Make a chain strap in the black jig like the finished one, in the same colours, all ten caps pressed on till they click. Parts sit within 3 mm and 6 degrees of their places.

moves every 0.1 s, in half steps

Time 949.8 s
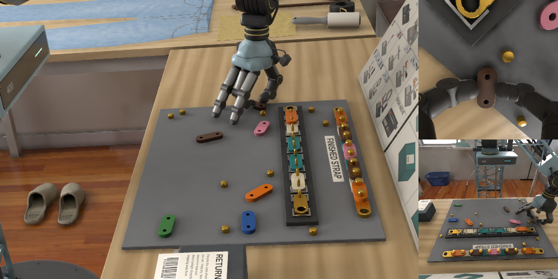C528 R516683640495600495426493434018t500476658i530609669m500518659r470612668e471545564

R500470498e492488487
R504458487500508500500t500504498i500496502m500494498r500498501
R511448470500522500500t500505498i500494503r500493504
R518452448500532502500i500493504m500492497r500492505
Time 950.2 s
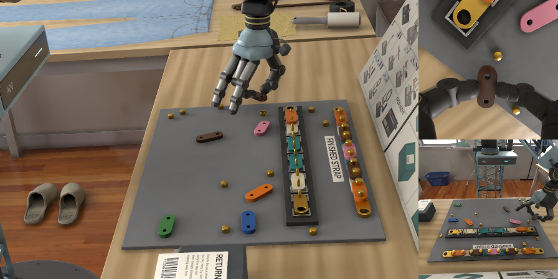C528 R517674636495600496419493441018t500477658i530605671m500518660r470608670e469540561

R524466429500534502500t500506497i500492504r500492505
R529482420500536500500i500493504r500492505
R528492416500536500500i500494503r500493504
R528498416500536500500
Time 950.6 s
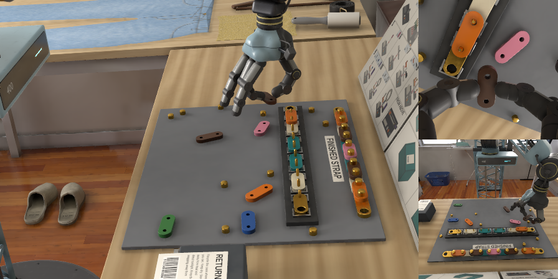C528 R523670619494600498407493464018t500477658i530597675m500518660r470599675e464535552

R528500416500536500500
R529500418500536500500e485500458
R529500418500536500500i500498501r500498500e487504458
R527502418498534500500e487504462
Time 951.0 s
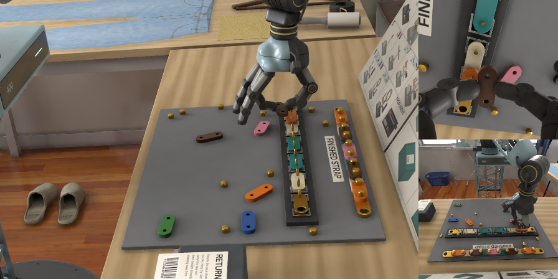C528 R529670602493600500401493489018t500477658i530596676m500518660r470596676e460535543

R525504421498534500500e486502468
R523506433500528500500r500499501
R516510453500516500500
R508510476500508500500
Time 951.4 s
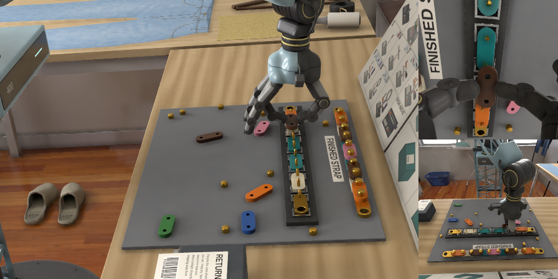C528 R533672590493600501400493505018t500477658i530595676m500518660r470595676e459537537

R505506491
R501502496
hold
hold
hold
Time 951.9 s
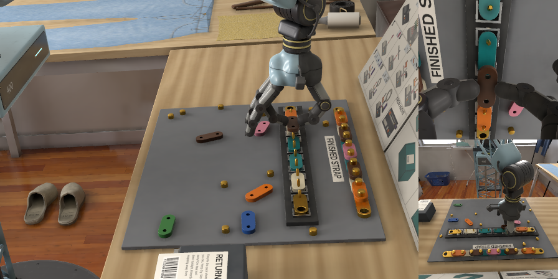C528 R533672589493600501400493506018t500477658i530595676m500518660r470595677e459537537

R500504502
R500508502
R500512502
R500512500
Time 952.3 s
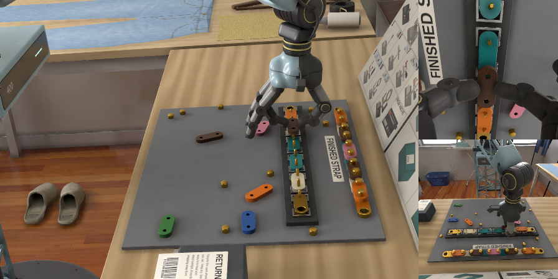C528 R533674589493600501400493506018t500477658i530595676m500518660r470595677e459538537

R500516500
R498518500
R498518500
R500514500
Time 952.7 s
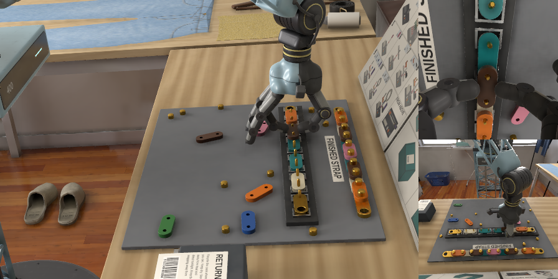C528 R533678589493600501400493506018t500477658i530595676m500518660r470595677e460540537

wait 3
Rt500503499m500495498
Rt500500501m500499500
R500500500t500499500m500501500
hold
Rt500498500m500502500
Rt500498500m500502500
Rt500495500i500504498m500506500r500504498
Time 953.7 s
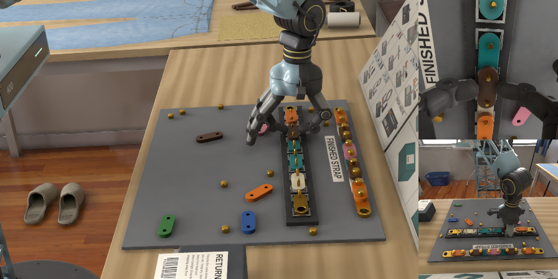C528 R533678589493600501400493506022t500475658i530595676m500521661r470595677e461541537

R498496502t500492500i500516491m500509500r500516491
R498480502500502500500t500489500i500520489m500511499r500517491
R497464505500506500500t500490501i500520488m500510499r500516490
R491464510500518500500t500493500i500515489m500507500r500514490
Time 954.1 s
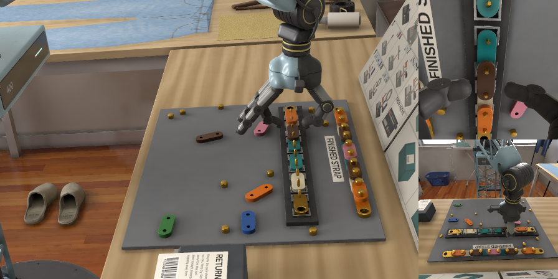C528 R533673590493600501401493510043t500465658i530616664m500532660r470613667e459538538

R485478517500532500500i500510492m500504500r500511491
R481486521500538500500r500512490
R480490524500540500500
R480494524498540500500i500504497
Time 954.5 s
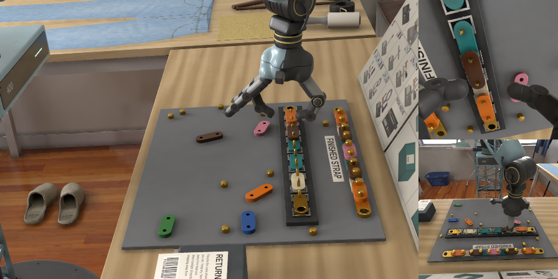C528 R529671595494600503407493536048t500463658i530623659m500534660r470623658e457532541

R480498524500540500500
R478498526500538500500r500501499
R478498524500538500500
R478500526500540500500
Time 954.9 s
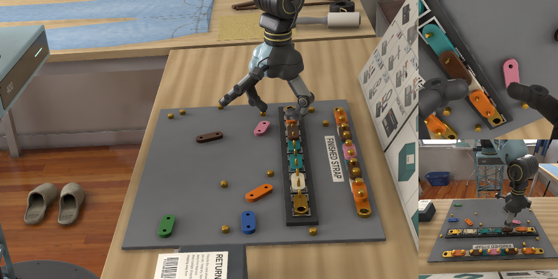C528 R525671600495600504421494561048t500463658i530624658m500534660r470623658e456526547

R478500526500540502500
R478502524500540502500r500502498e497484521
R480504524500538500500e496484523
R480508524500538500500
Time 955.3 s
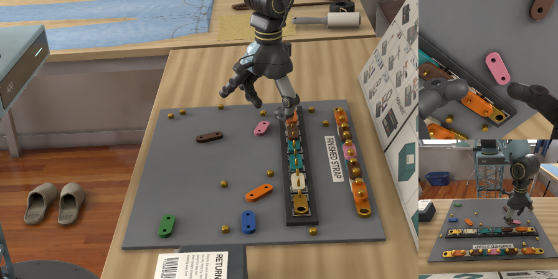C528 R520671605496600505442493581048t500463658i530624658m500534660r470623659e456522552

R480512524500538500500
R485518517500530500500
R491524510500518500500
R497520505500508500500
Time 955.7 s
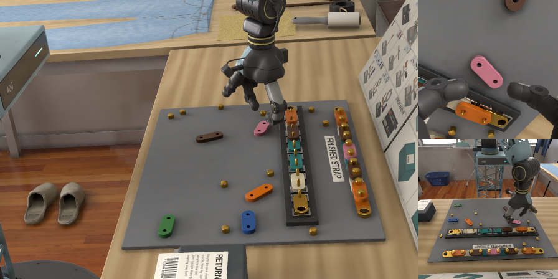C528 R518675608497600506458493590048t500463658i530624658m500534660r470623659e456521558

R498510502r500503497
hold
R500500500500500500500
R500500500
hold
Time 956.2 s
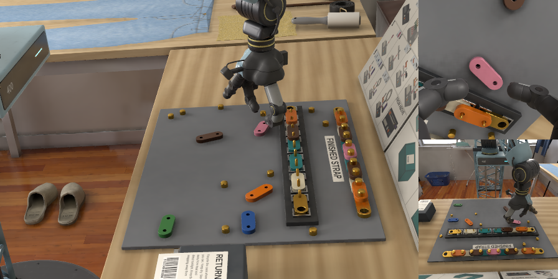C528 R518676609497600506458493591048t500463658i530624658m500534660r470622659e457521559

R500502498
R500514498
R498528500
R498536500
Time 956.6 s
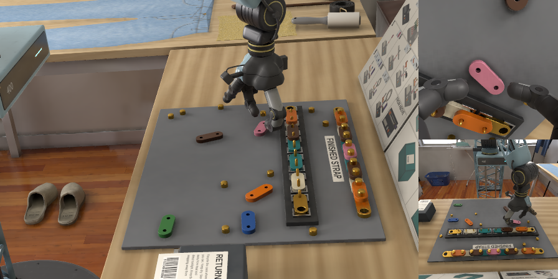C528 R517680608497600506459493591048t500463658i530624658m500534660r470622659e458523559

R500534500
R500520500
R500506500
hold
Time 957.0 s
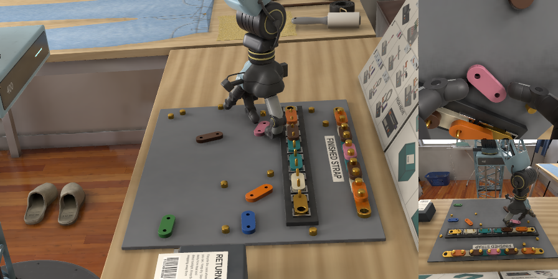C528 R517683608497600506458493591048t500463658i530624658m500534660r470622659e460526560

hold
Rt500502500m500498500r500502498
Rt500505500m500495500
hold
Rm500495500
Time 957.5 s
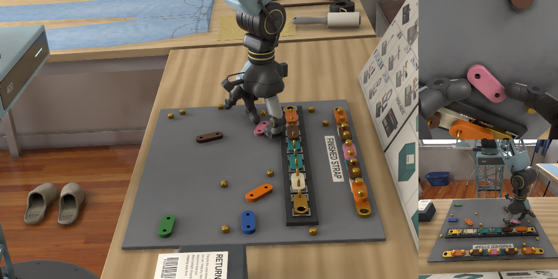C528 R517683608497600506458493591040t500467658i530624658m500530660r470621660e460526560

Rt500504500m500495500
Rt500505500m500495500
Rt500505500m500495500
Rm500495500
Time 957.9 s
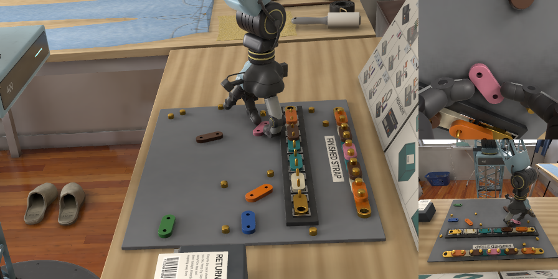C528 R517683608497600506458493591031t500471658i530624658m500525660r470621660e460526560

Rt500503500m500495500
Rt500499499m500498499
Rt500501499i500499501m500496498r500501499
Rt500504498i500494505m500493497r500496503
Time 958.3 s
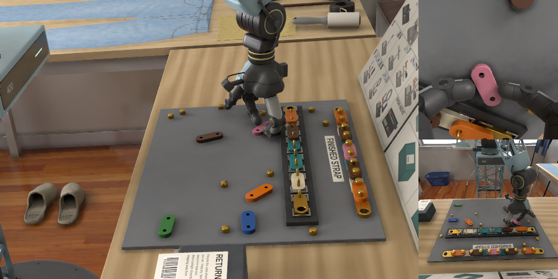C528 R517683608497600506458493591027t500472658i530623659m500522659r470621661e460526560

Ri500490508r500493506
Rt500502500i500502498m500499501r500505495
Rm500502502
Ri500507494m500500501r500508493
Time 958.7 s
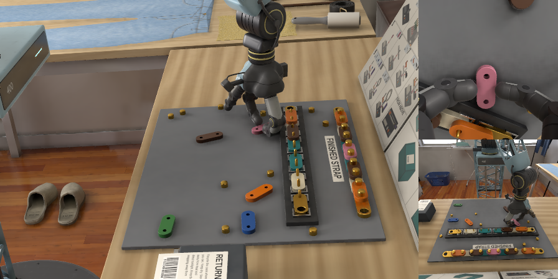C528 R517683608497600506458493591022t500474657i530622659m500519659r470622659e460526560

Rt500503499i500497502m500495498r500498501
Rt500505498i500492506m500492497r500492506
Rm500494498
Rt500503499i500492506m500496499r500492506
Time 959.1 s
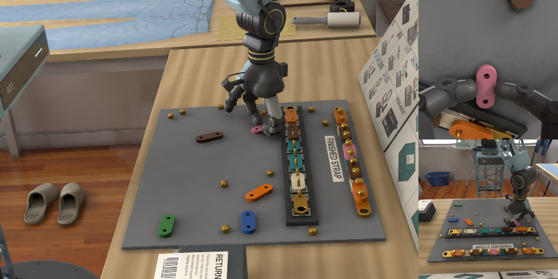C528 R517683608497600506458493591019t500475657i530616664m500517659r470616664e460526560

Rt500504499i500492505m500495498r500493505
Ri500492505m500494498r500492505
Ri500492505r500492505
Rt500505498i500493504m500493497r500492505
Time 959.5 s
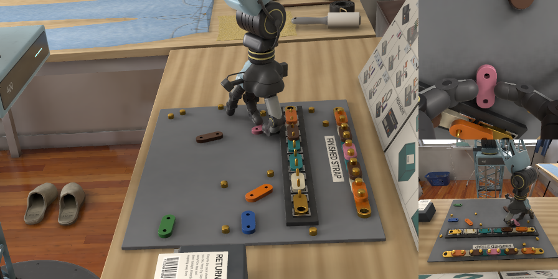C528 R517683608497600506458493591019t500475657i530607670m500517659r470607669e460526560

Ri500493504m500492497r500493504
Ri500492504r500493504
Ri500493504r500492504
hold
R500496500i500494503r500494503
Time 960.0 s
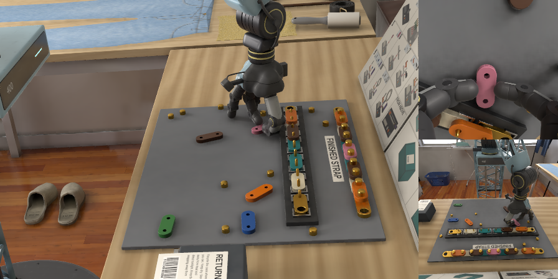C528 R517683609497600506458493591018t500475658i530600674m500517660r470600673e460526559

R502490498
R502474498500498500500
R501462496500492500500
R506456485500480500500
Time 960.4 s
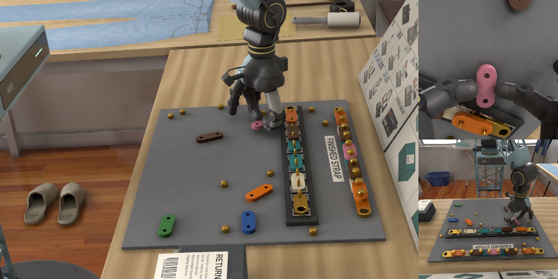C528 R518678608497600506456493590018t500475658i530595676m500517660r470596676e458523558

R510460474500468500500
R516468461500462500500
R517476455500460500500
R518486450500460500500
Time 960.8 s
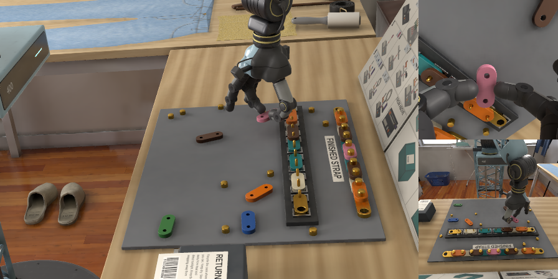C528 R520671601496600505435493576018t500475658i530595676m500517660r470596676e455522550

R520492448500462500500
R520496448500462500500
R520498450500462500500
R520500448500462500500
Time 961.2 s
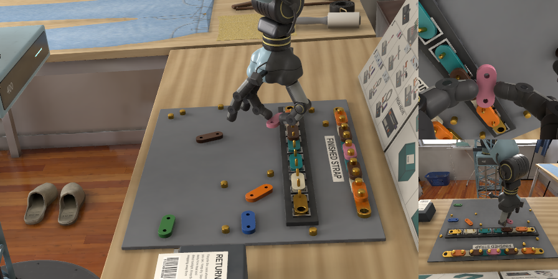C528 R524670590495600504417493555018t500475658i530595676m500517660r470596676e453526541

R520500448500462500500
R520500448500460500500
R520502450500460500500
R520504448500462500500
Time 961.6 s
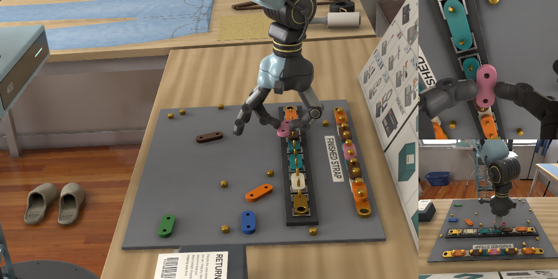C528 R528670579493600502404493529018t500475658i530595676m500517660r470596676e453531533

R518504450500464500500
R513508457500472500500
R511510470500482498500e500520478
R507510483500492498500
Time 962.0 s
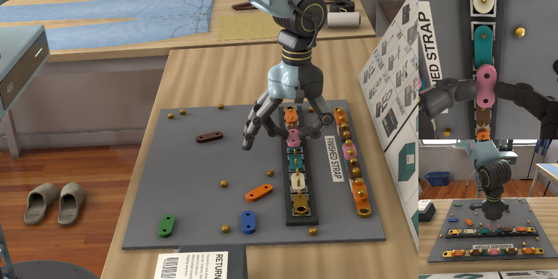C528 R531672570493600501401493508018t500475658i530595676m500517660r470596676e452536527

R503506491500496500500
hold
hold
hold
R500502502
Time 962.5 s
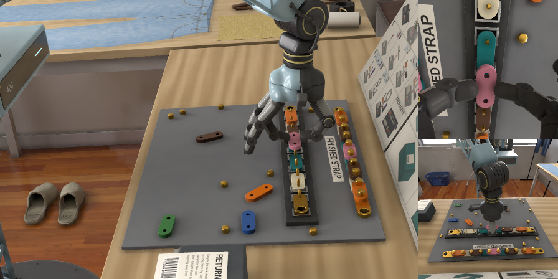C528 R532673569493600501400493507018t500475658i530595676m500517660r470596676e452537526

R500504502t500505498m500492495r500499501
R500508502
R500512500
R500516500
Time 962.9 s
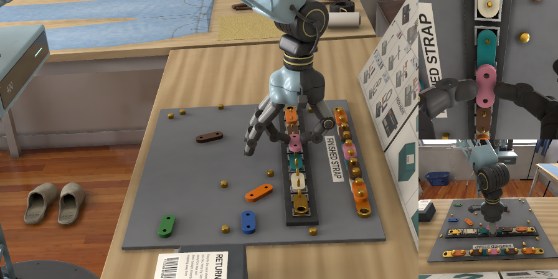C528 R532674570493600501400493507018t500475658i530595676m500517659r470595676e453538526

R500518500
R500518500
R500514500
R500508500
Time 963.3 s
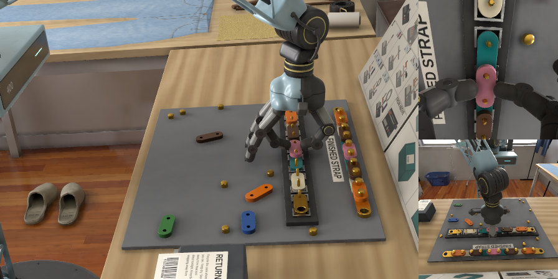C528 R532678570493600501400493507018t500475658i530595676m500517659r470595677e454540526

hold
hold
hold
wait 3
R500500500m500493497
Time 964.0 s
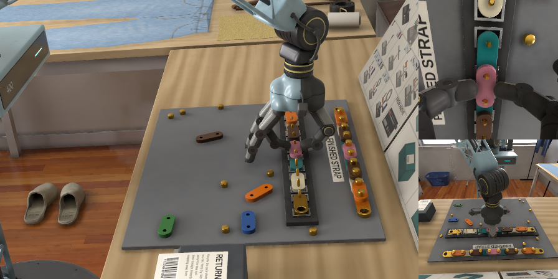C528 R532678570493600501400493507018t500475658i530595676m500517659r470595677e454540526

Rt500502499m500497498
R500498500t500499500m500501500
hold
hold
Rt500498500i500505498m500503500r500505497
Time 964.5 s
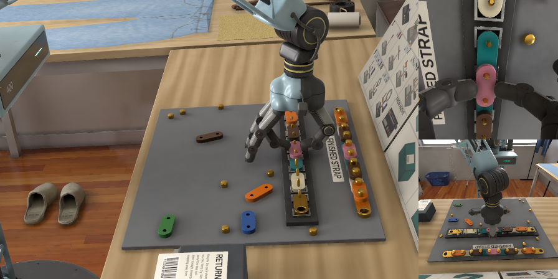C528 R532678570493600501400493507019t500475658i530595676m500518659r470595677e454540526

Rt500498500i500517491m500506500r500517491
R500498500t500499500i500520489r500517491
R498482500500502500500i500519488m500504501r500516490
R492466503500504500500t500501500i500515489r500512491
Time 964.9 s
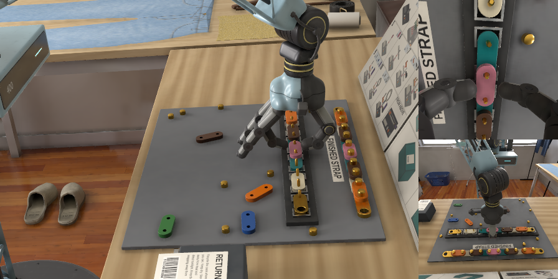C528 R532677570493600501401493507026t500473658i530614666m500523660r470611668e454539526

R476464516500516500500i500510492r500510492
R458476529500530500500i500507494r500510492
R450486537500538500500
R448492537500540500500
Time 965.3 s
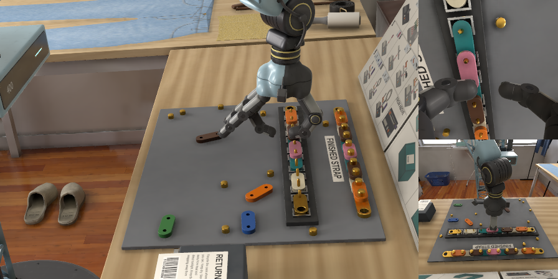C528 R525671575494600502403494525026t500474658i530624658m500523660r470623658e450530529

R448496537500540500500r500501499
R448498537500540502500
R448498539500538502500
R448500537500538502500r500502498
